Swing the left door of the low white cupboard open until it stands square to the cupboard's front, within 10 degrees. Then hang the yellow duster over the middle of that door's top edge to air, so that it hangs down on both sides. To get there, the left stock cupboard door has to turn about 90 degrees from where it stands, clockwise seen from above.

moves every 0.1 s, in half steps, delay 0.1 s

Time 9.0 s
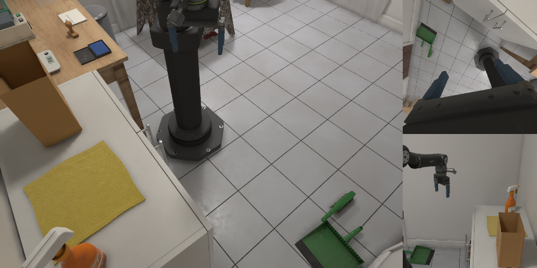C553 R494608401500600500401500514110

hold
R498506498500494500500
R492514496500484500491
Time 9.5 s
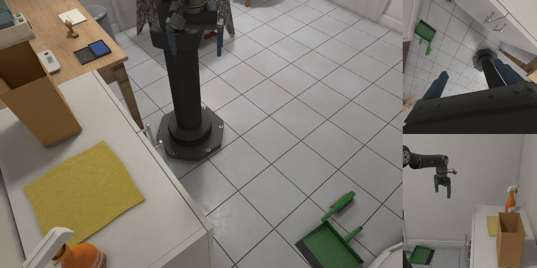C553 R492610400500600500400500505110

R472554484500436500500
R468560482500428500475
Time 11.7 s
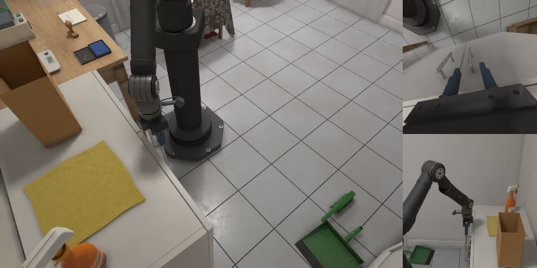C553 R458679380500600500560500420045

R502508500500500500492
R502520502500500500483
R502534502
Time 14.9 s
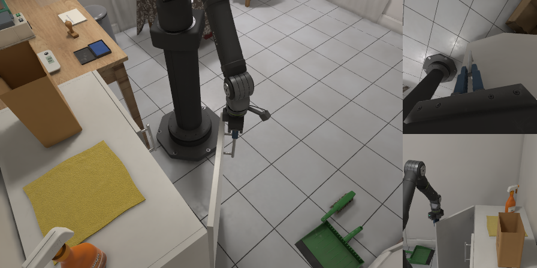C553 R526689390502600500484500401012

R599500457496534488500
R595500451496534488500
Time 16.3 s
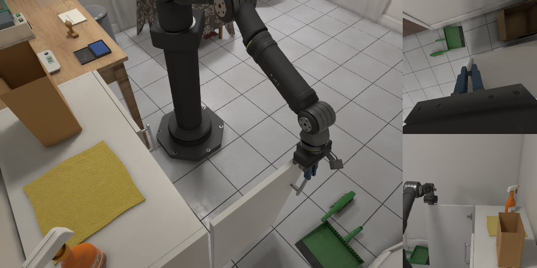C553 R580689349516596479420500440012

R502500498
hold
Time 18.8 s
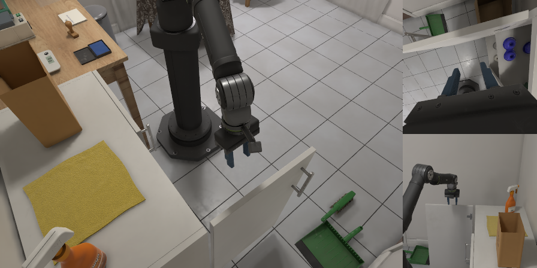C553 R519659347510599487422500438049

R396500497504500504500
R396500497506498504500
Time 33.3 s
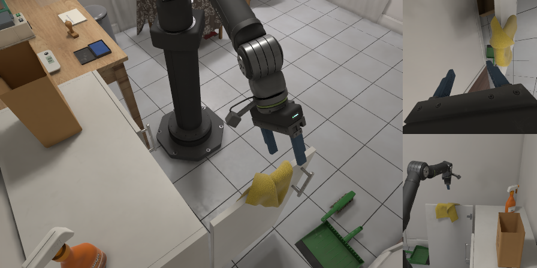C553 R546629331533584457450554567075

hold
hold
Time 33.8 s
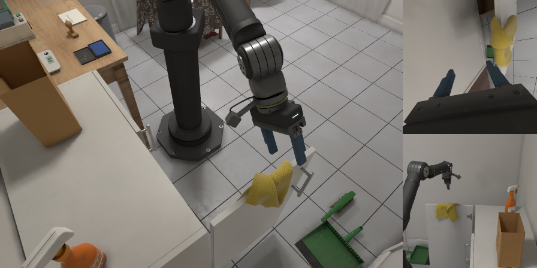C553 R546629331533584457450554567075

done
